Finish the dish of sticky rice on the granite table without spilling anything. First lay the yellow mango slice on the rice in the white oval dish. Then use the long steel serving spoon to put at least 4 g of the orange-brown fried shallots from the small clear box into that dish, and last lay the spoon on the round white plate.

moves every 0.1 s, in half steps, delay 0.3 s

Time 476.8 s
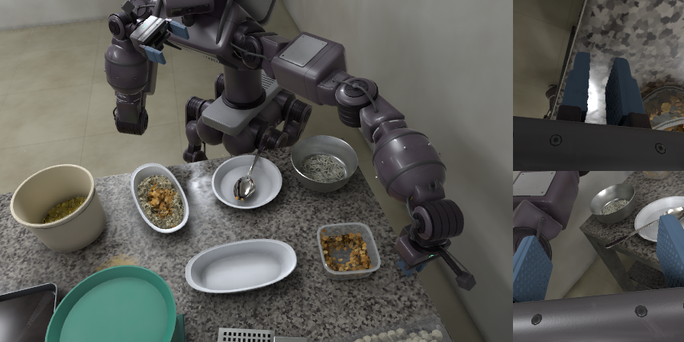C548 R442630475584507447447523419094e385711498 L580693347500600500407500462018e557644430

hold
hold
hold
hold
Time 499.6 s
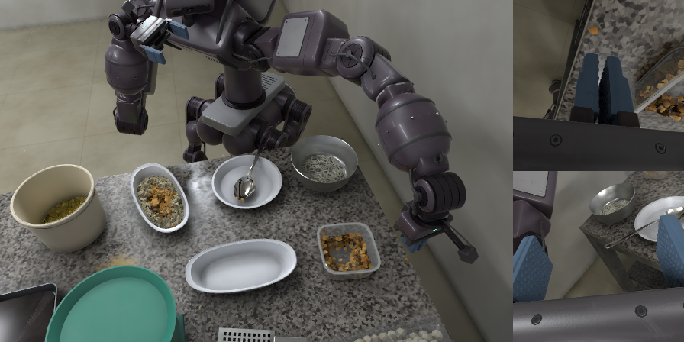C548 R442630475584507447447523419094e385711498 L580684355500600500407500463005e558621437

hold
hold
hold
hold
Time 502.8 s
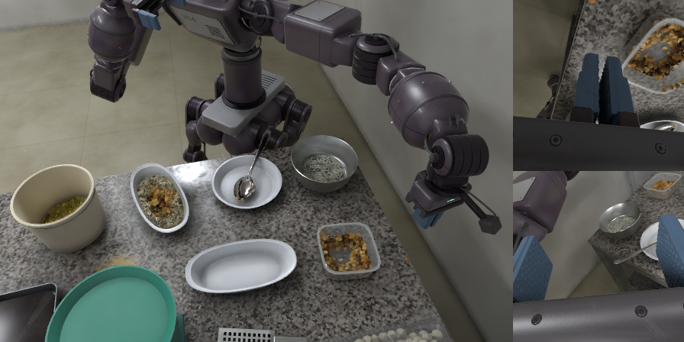C548 R443607477584508447447521418094e370683510 L581660356498600498408497462005e565622442

hold
R498506494502500499500
hold
hold
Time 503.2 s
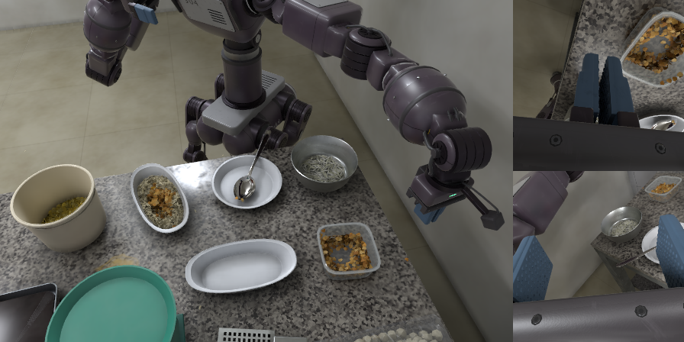C548 R442604476585507447447523418094e366675521 L581657356500600500407500462005e558617439

L503494503
hold
hold
L487498505500506500500
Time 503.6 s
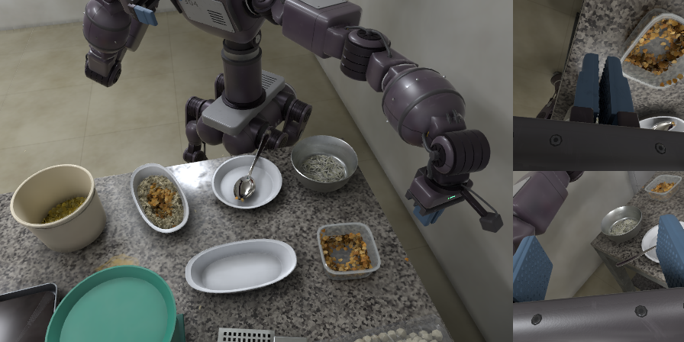C548 R442604476585507447447523418094e365675521 L580657356500600500407500462005e558617439

L466502512500514500500
L443510517500522500500
L427512523500526500504
L410512528501532502500
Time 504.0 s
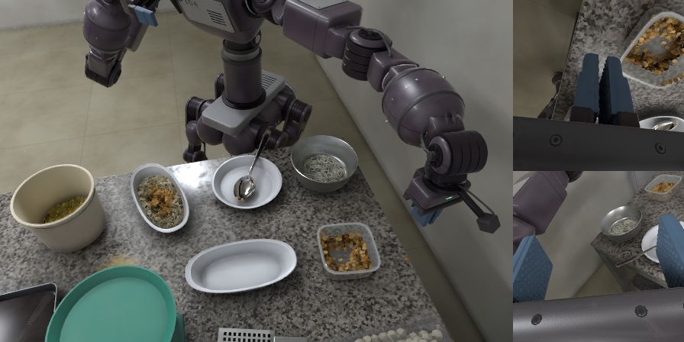C548 R442604475585507447447523418094e366675521 L578658356500600500406500465005e559617440

L399514532501538502500
L393516534499540503500
L391516533498540501500
L389514534500542500500
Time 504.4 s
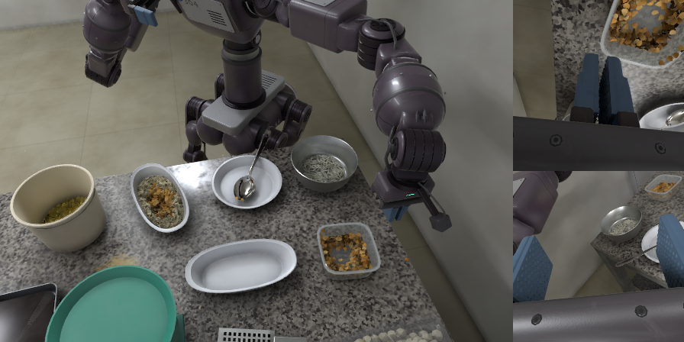C548 R442604475585507447447523418094e366675521 L563660361500600500401500484008e568615446

L388514532501542502503
L390516531501540502500
L391516533501540502500
L391514533500540500500
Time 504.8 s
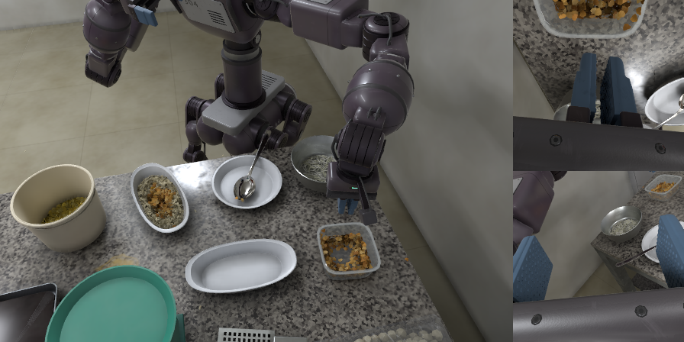C548 R442604475585507447447523418094e366675521 L541664368501600500401501513012e571613449

L391514533500540500500
L391516533501540502500
L389516534501540502504
L391516533500542500500
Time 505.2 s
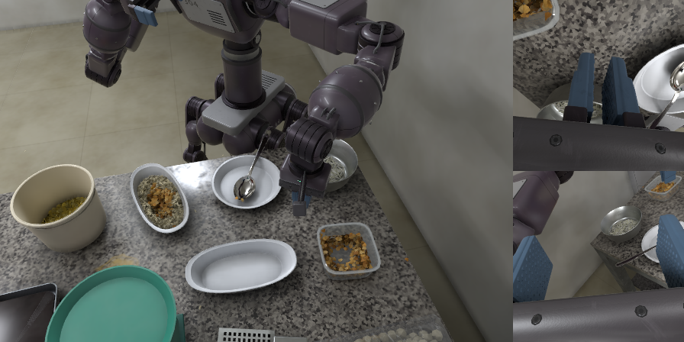C548 R442604475585507447447523418094e366675521 L519667374501600500408501540012e568617446

L391516533500542500505
L391516535500540500500
L391516535500540500506
L397520533500538500500
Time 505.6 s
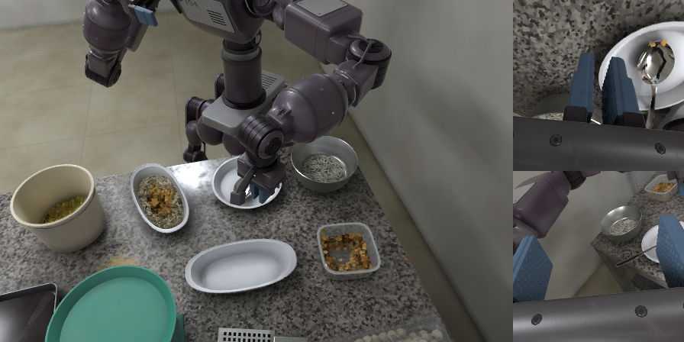C548 R442604475585507447447523418094e366675521 L496671381500600500424500565012e561624441

L404526528501536502500
L418536526501532502500
L435548520498526501500
L453558516498520501500
